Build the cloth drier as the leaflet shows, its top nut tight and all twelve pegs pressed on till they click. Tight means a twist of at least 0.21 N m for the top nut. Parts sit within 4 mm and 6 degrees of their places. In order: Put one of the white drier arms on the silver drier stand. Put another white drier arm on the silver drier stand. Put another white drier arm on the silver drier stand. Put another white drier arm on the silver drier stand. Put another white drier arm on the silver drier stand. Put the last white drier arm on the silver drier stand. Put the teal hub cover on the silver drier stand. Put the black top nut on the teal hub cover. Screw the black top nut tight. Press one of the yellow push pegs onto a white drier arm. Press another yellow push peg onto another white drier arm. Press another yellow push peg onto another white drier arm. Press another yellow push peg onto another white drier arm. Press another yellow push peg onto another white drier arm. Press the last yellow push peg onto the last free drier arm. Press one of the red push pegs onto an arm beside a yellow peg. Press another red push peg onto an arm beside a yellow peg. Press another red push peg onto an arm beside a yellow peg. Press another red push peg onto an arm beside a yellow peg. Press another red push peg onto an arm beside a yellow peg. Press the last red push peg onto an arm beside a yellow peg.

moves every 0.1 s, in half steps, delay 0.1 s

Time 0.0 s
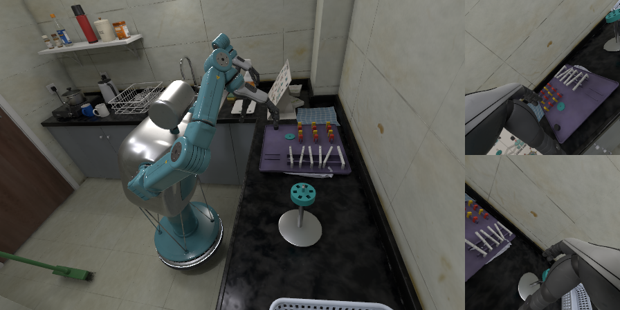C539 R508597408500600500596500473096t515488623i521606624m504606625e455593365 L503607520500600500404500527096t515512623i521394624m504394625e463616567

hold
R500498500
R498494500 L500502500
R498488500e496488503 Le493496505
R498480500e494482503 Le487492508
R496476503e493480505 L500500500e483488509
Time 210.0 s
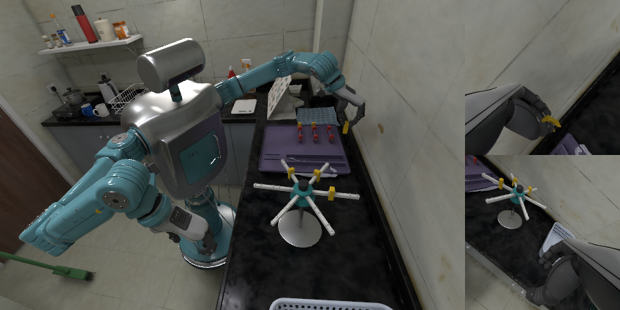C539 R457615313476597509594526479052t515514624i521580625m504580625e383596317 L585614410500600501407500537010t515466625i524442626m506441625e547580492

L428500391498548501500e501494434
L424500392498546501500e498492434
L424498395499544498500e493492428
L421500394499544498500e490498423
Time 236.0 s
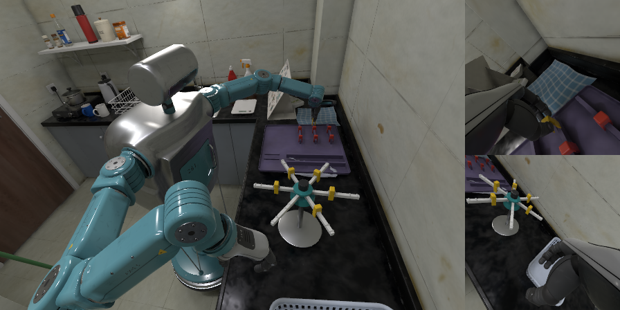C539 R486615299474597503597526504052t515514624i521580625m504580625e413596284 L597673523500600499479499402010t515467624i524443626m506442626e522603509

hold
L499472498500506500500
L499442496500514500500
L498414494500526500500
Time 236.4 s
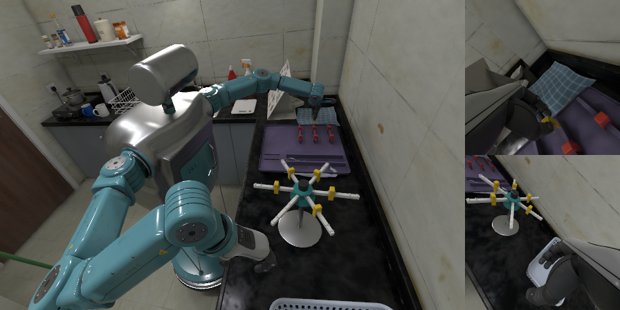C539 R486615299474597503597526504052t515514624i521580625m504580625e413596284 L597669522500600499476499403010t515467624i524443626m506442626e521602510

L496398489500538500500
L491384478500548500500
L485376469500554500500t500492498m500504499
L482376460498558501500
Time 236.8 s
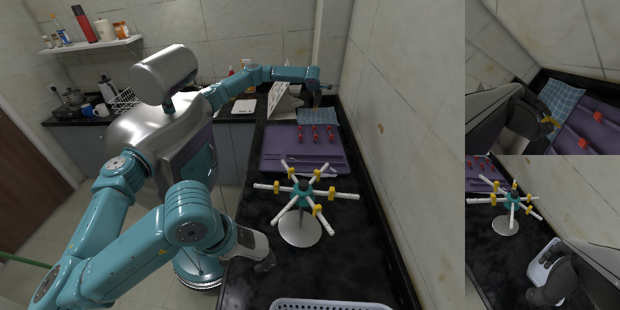C539 R486615299474597503597526504052t515514624i521580625m504580625e413596284 L595642518500600499443499418010t515467624i524443626m506442626e511596522

L477384449499560503500
L472396436501560502500
L467410423500558500500
L461436408500558500500
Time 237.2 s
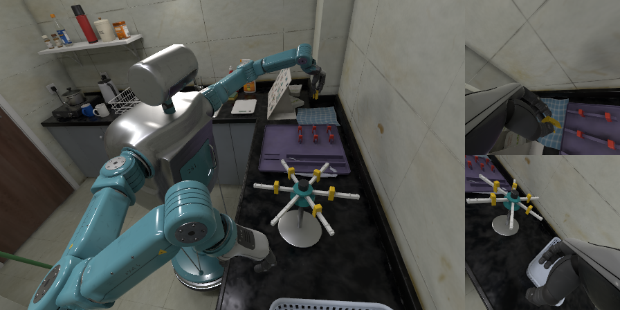C539 R486615299474597503597526504052t515514624i521580625m504580625e413596284 L590622507500600499416499446010t514468625i524444626m506442626e507594525

L456462397499560503500
Re502500499 L455484393499560503500e495492504
L454496391498558501500
L452500390498558501500
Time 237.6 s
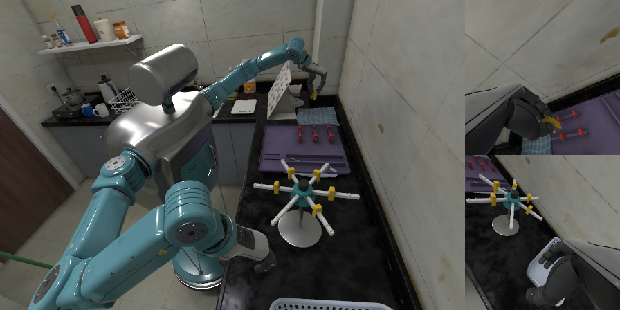C539 R486615299474596503596526504052t515514624i521580625m504580625e413596284 L581614485500600500401500487010t514468625i524444626m506442626e505593526

L452504390499560503500
L454504389499560503500
L454504391499560503500
L454504391499560503500e521482477
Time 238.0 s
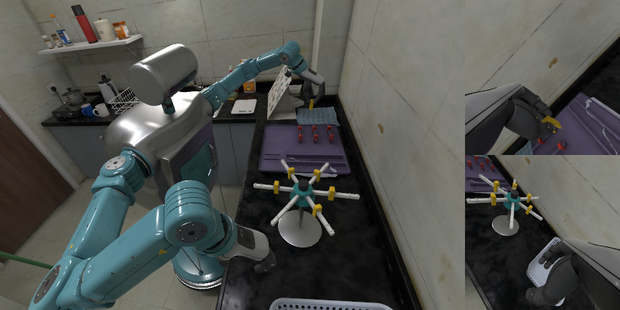C539 R486615299474597503597526504052t515514624i521580625m504580625e413596284 L570614462500600501405500531010t514468625i524444626m506442626e507592525

L454502391496558501500e526478473
L454502391496558501500e530478467
L454504391499560503500
L452504390499560503500
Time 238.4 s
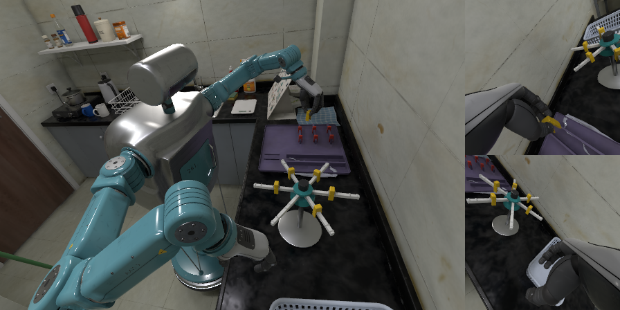C539 R486615299474597503597526504052t515514624i521580625m504580625e413596284 L561614439500600501427500569010t514468625i524444626m506442626e513587519

L454502389499558503500
L454502389499558503500
L452502390498560501500e541482425
L452502390498560501500e540484417
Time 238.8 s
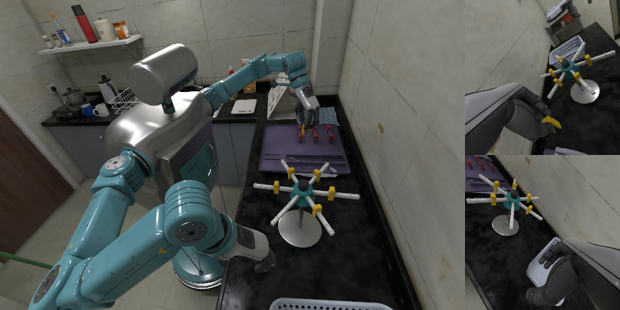C539 R486615299474597503597526504052t515514624i521580625m504580625e413596284 L550614415500600501464499593010t514468625i524444626m506442626e522583506

L453500387498558501500e539488405
L450502386498558501500e535492393
L449502385498558501500e529500385
L449500383498558501500e521506375
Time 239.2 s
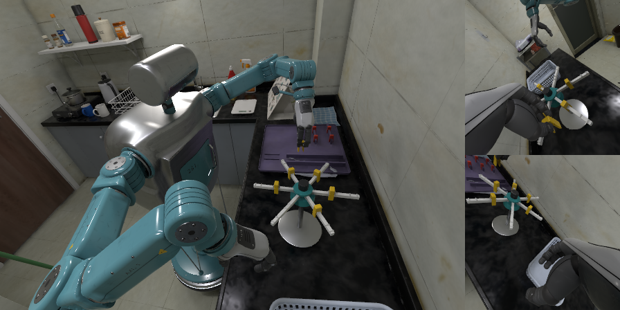C539 R486615299474597503597526504052t515514624i521580625m504580625e413597284 L540614391500600501508499600010t514468625i524444626m506442626e530580486

L448502381498558501500e510504363
L449500383498556501500
L451502388499552498500
L456508401499546498500
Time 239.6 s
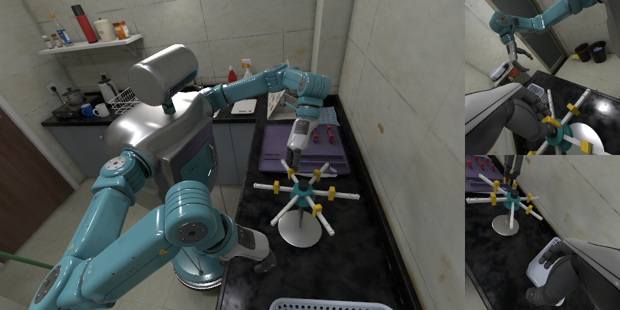C539 R486615299474597503596526504052t515514624i521580625m504580625e414597284 L529614365499600501549500587010t514467625i524444626m506442626e532581457

L463520418497538499500
L474532439498530501500
L482538460500522500500
L491536478499512498500
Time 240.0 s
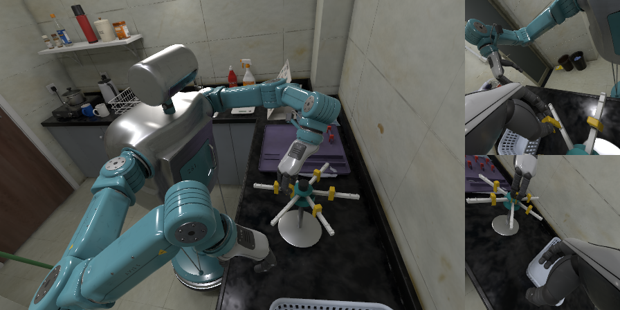C539 R486615299474597503597526504052t515514624i521580625m504580625e413597284 L521620348499600500572500570010t514467625i524444626m506442626e524587430

L497528493e500510494
L499516498e501500504
L500504500
hold
